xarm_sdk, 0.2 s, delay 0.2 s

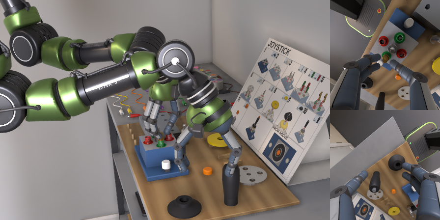R 523 -330 141, -6 3 -100, -87 49 7, 76, tips 0 -47 146, 12 46 147, -12 46 147. L 487 -71 116, -15 -1 -99, 87 47 -14, 20, tips 0 19 145, 12 -18 147, -12 -17 146. Base. Camera 272 -1111 601, 20 91 -37, 97 -23 -6
right.set_servo_cartesian([522.9, -329.7, 140.9, 176.1, -0.1, -119.7])
right.set_gripper_position(515)
right.move_thumb(0.0, -47.3, 145.6)
right.move_index(11.5, 46.2, 146.7)
right.move_middle(-11.5, 46.3, 146.5)
left.set_servo_cartesian([486.6, -70.8, 115.7, -172.1, -3.3, 117.9])
left.set_gripper_position(132)
left.move_thumb(0.0, 19.1, 145.4)
left.move_index(11.5, -17.6, 146.7)
left.move_middle(-11.5, -17.5, 146.3)
base.move(0.0, 0.0, 0.0)

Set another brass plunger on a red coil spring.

right.set_servo_cartesian([522.9, -329.8, 140.9, 176.1, -0.1, -119.7])
right.set_gripper_position(518)
right.move_thumb(0.0, -47.6, 145.4)
right.move_index(11.5, 46.6, 146.5)
right.move_middle(-11.5, 46.4, 146.5)
left.set_servo_cartesian([488.1, -53.0, 142.9, -172.3, -3.0, 120.4])
left.set_gripper_position(136)
left.move_thumb(0.0, 19.1, 144.9)
left.move_index(11.5, -18.4, 146.7)
left.move_middle(-11.5, -18.4, 146.6)
base.move(0.2, 0.0, 0.0)
